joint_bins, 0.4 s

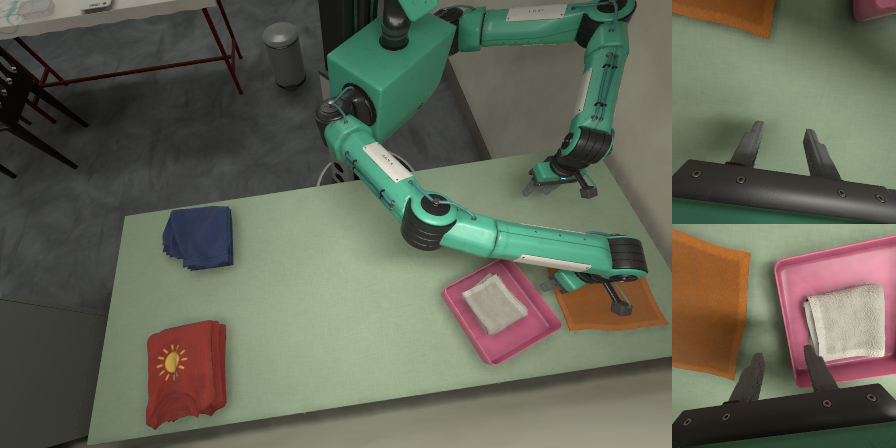R joints 103 18 -107 55 -73 87 54, 767 -159 141, -1 0 -100, -33 -94 0, 48. L joints 109 22 -106 93 107 -81 26, 595 49 143, 0 0 -100, -66 -75 0, 49. Torso joints 481. Base. Camera 526 -647 947, -33 25 -91, 71 70 -6

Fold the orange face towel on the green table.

124 112 126 102 131 129 176 117 122 110 131 103 128 125 120 113 128 128 128 128
